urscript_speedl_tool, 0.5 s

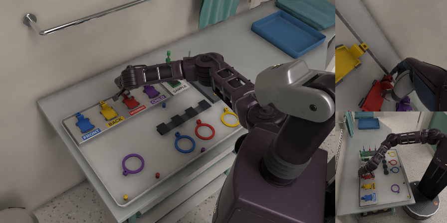R -107 882 847, 19 97 16, -61 -1 79, 27, tips 12 12 104, 13 67 105, 5 37 62, -8 34 55, -18 33 50. Base. Camera 1684, 5 76 65, 100 -7 0

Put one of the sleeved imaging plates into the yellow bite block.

speedl(in_tool([-0.017, -0.009, -0.045, -0.02, 0.02, -0.07]), a=5)
rq_move(160)
set_thumb([0.000, -0.003, 0.002])
set_index([0.000, 0.004, 0.000])
set_middle([0.000, 0.000, 0.000])
set_ring([0.000, 0.000, 0.000])
set_little([0.000, 0.000, 0.000])
set_base([0.000, 0.000, 0.000])
